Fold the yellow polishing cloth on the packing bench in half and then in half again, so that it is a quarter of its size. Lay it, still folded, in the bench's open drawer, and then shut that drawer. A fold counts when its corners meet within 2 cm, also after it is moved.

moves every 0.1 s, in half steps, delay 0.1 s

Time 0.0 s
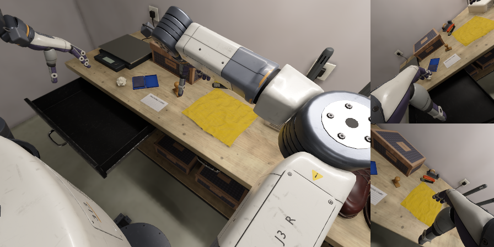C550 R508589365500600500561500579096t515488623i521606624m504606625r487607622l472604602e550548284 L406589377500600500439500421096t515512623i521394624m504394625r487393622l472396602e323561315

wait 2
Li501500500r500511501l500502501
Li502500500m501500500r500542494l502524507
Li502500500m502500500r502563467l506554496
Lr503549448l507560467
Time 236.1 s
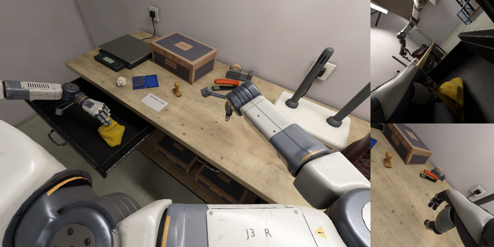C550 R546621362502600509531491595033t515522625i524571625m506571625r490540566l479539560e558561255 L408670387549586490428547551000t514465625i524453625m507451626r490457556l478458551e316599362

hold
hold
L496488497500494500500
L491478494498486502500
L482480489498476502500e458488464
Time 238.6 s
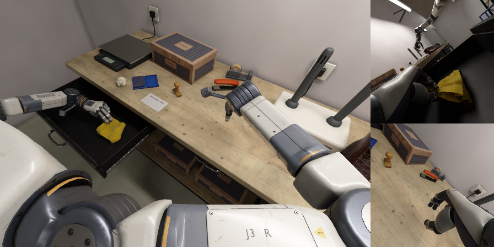C550 R546621362502600509531491595033t515522625i524571625m506571625r490540566l479539560e558561255 L404679399559578481428562531000t514465625i524453625m507451626r490457556l478458551e325620356

L511524518492506497500e564524520
L507522516494504497500
L506520513
L504518511498502500500
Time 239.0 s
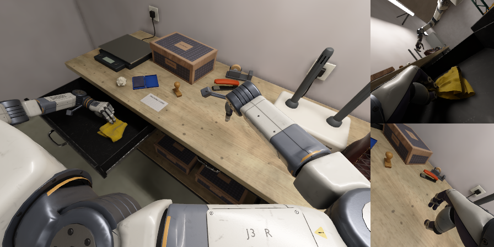C550 R546621362502600509531491595033t515522625i524571625m506571625r490540566l479539560e558561255 L406684403561575474432566531000t514465625i524453625m507451626r490457556l478458551e338626360

L501510506
hold
hold
L500500500
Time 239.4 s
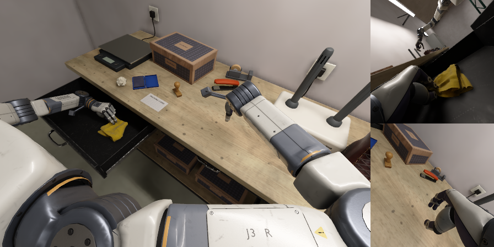C550 R546621362502600509531491595033t515522625i524571625m506571625r490540566l479539560e558561255 L406687404561574473432567531000t514465625i524453625m507451626r490457556l478458551e344626362

hold
L495500503
L489500506
L482500509
L480500509
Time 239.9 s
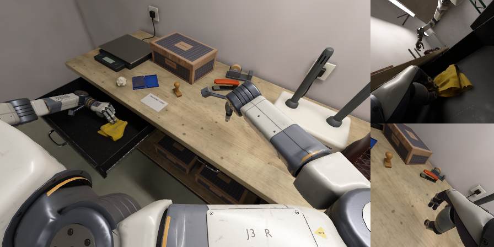C550 R546621362502600509531491595033t515522625i524571625m506571625r490540566l479539560e558561255 L405687405561574473432567530000t514465625i524453625m507451626r490457556l478458551e344626362

L478500508
L478500508500498500500
L478500508
L480500509
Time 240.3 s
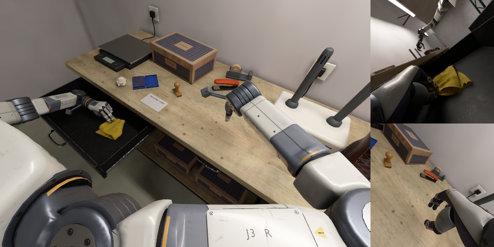C550 R546621362502600509531491595033t515522625i524571625m506571625r490540566l479539560e558561255 L401687406561574473432567530000t514465625i524453625m507451626r490457556l478458551e345626363

L484500507
hold
hold
hold
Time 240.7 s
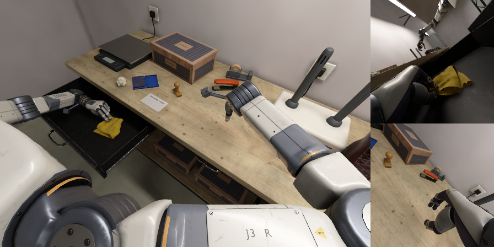C550 R546621362502600509531491595033t515522625i524571625m506571625r490540566l479539560e558561255 L398687408561574473432567530000t514465625i524453625m507451626r490457556l478458551e347625364

hold
L503486494502496502500
L506470487504492503500
L508452477507486505500
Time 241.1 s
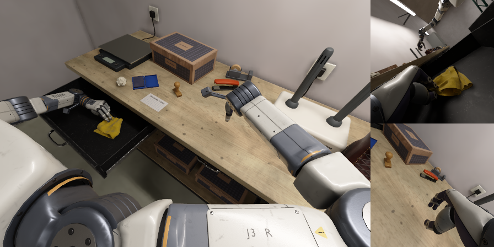C550 R546621362502600509531491595033t515522625i524571625m506571625r490540566l479539560e558561255 L398685407561575475431566529000t514465625i524453625m507451626r490457556l478458551e343625363

L514442470509484506500e388470454
L519438463509482508500e398458457
L525440460509482508500
L528442458509482506500
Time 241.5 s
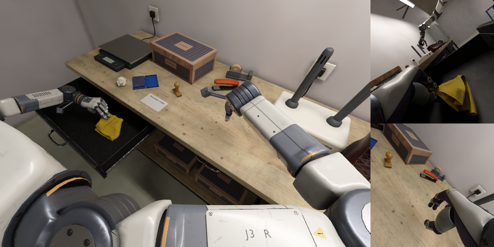C550 R546621362502600509531491595033t515522625i524571625m506571625r490540566l479539560e558562255 L402674401559580487424560525000t514465625i524453625m507451626r490457556l478458551e322619354

L530444457509482506500
L533448453509482506500
L535450453509484506500
L537454452509484508500
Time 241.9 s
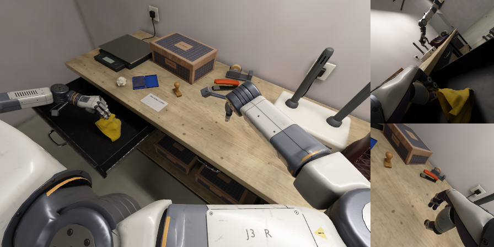C550 R546621362502600509531491595033t515522625i524571625m506571625r490540566l479539560e558561255 L408663392555583500418554519000t514465625i524453625m507451626r490457556l478458551e309610347

L541456452509484508500
L543460453509486506500e485460505
L543464453507490505500
L540470460506492503500
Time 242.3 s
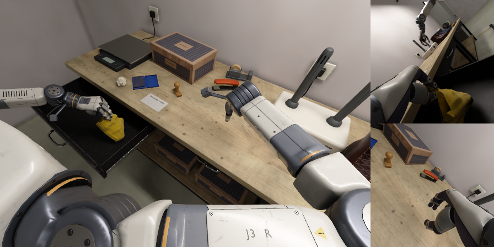C550 R546621362502600509531491595033t515522625i524571625m506571625r490540566l479539560e558561255 L416654383550586511414549513000t514465625i524453625m507451626r490457556l478458551e303602346

L534478470504494503500
L520488481
hold
hold
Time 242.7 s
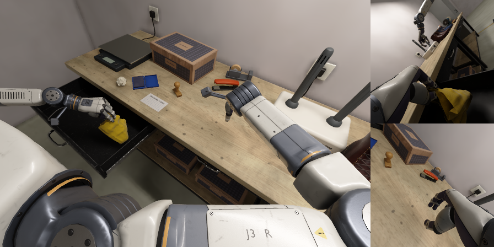C550 R546621362502600509531491595033t515522625i524571625m506571625r490540566l479539560e558561255 L422650377548586514412547511000t514465625i524453625m507451626r490457556l478458551e304597349

hold
hold
hold
hold
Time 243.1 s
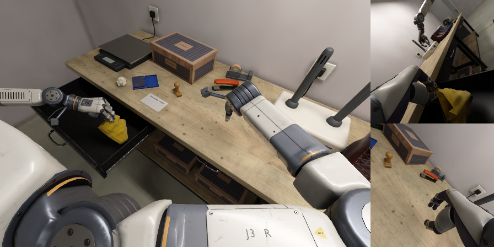C550 R546621362502600509531491595033t515522625i524571625m506571625r490540566l479539560e558561255 L422650377548586514412547511000t514465625i524453625m507451626r490457556l478458551e304598349

hold
hold
hold
hold
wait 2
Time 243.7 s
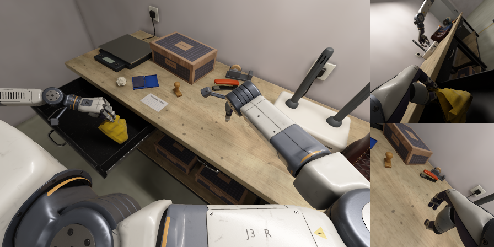C550 R546621362502600509531491595033t515522625i524571625m506571625r490540566l479539560e558561255 L422650377548586514412547511000t514465625i524453625m507451626r490457556l478458551e304598349

hold
L497516508
L495532515
L490538523498502498500
L487538528
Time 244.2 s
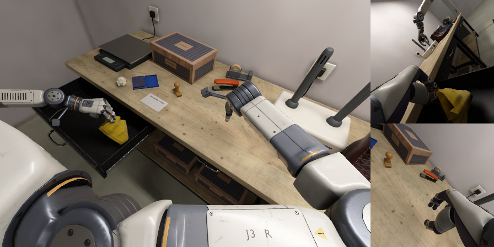C550 R546621362502600509531491595033t515522625i524571625m506571625r490540566l479539560e558561255 L421653379548586514412547511000t514465625i524453625m507451626r490457556l478458551e304600349

L482538533496504497500
L481534535496506497500
L478530535496506497500
L474528534494506497500
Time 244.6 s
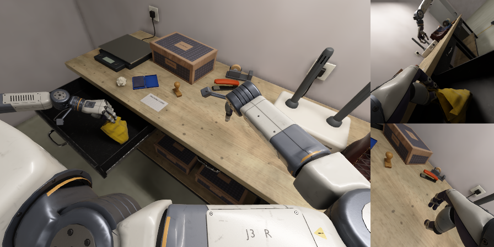C550 R546621362502600509531491595033t515522625i524571625m506571625r490540566l479539560e558561255 L418661385550586511414549513000t514465625i524453625m507451626r490457556l478458551e306607347

L468528531494506497500e508514499
L464526528496504497500
L461524525496504497500
L459522523496504499500
